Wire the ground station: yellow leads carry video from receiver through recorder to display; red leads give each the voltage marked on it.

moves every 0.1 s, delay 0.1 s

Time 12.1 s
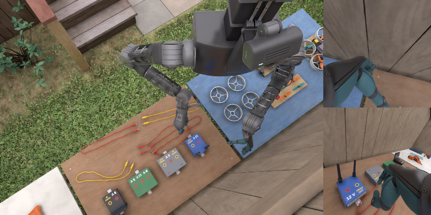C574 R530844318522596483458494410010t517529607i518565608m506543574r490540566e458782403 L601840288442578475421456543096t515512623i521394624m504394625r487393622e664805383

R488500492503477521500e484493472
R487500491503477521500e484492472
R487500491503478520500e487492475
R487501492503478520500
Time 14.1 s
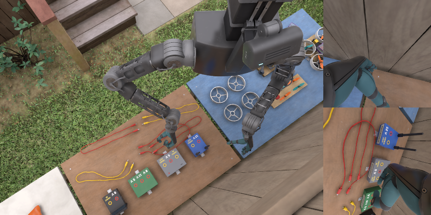C574 R495845293429551451569565468010t517529607i518565608m506543574r490540566e442769366 L601840288442578475421456543096t515512623i521394624m504394625r487393622e664804383

R484504489511479518500
R483504490512479518500
R483504491512479518500
R484505491513479517500
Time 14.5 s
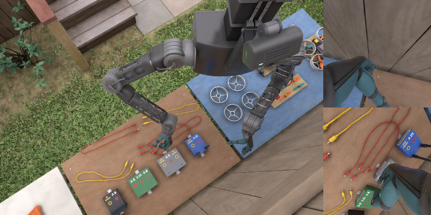C574 R488846288434542437553585500010t517529607i518565608m506543574r490540566e441766362 L601840288442578475421456543096t515512623i521394624m504394625r487393622e664804383

R485505492515479516500
R485505492517479515500
R484506493518480515500
R485507493519481514500
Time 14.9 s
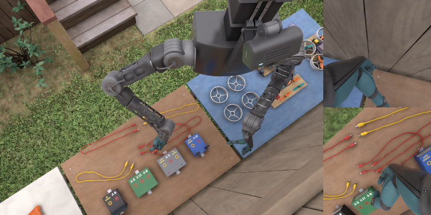C574 R481848285446543428527590533010t517529607i518565608m506543574r490540566e441765358 L601840288442578475421456543096t515512623i521394624m504394625r487393622e664804383

R486507494520481513500
R487507494521482512500
R488508495523483511500
R489509496524484510500
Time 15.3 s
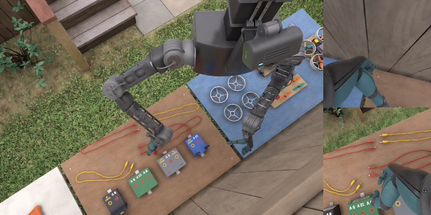C574 R476852282456555429498578562010t517529607i518565608m506543574r490540566e443765353 L601840288442578475421456543096t515512623i521394624m504394625r487393622e664804383

R490510497525486509500
R491512498527488507500
R493513498528490506500
R495515499529492506500
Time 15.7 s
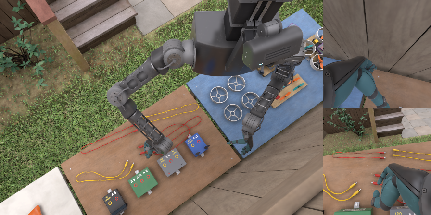C574 R472857282461575446476548584010t517529607i518565608m506543574r490540566e448768346 L601840288442578475421456543096t515512623i521394624m504394625r487393622e664804383

R497518500529495505500
R499520500526498504500
R500519500522500504500
R499519500514501503500
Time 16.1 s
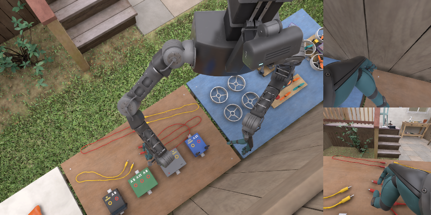C574 R470866283459588477469510594010t517529607i518565608m506543574r490540566e459775335 L601840288442578475421456543096t515512623i521394624m504394625r487393622e664804383

R498519499507501501500
R497516499
R497512499
R498508499
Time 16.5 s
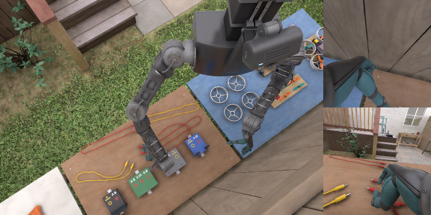C574 R470873283457589486469500595010t517529607i518565608m506543574r490540566e469780330 L601840288442578475421456543096t515512623i521394624m504394625r487393622e664804383

R499505500
hold
R500501500
hold
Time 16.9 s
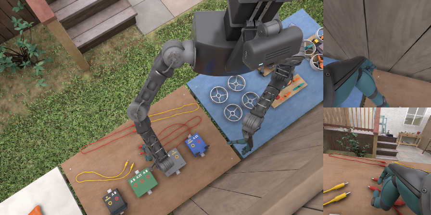C574 R469875283457589486469500595010t517529607i518565608m506543574r490540566e470781330 L601840288442578475421456543096t515512623i521394624m504394625r487393622e664804383

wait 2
R497503502
R494506503
R493511505
R493513505
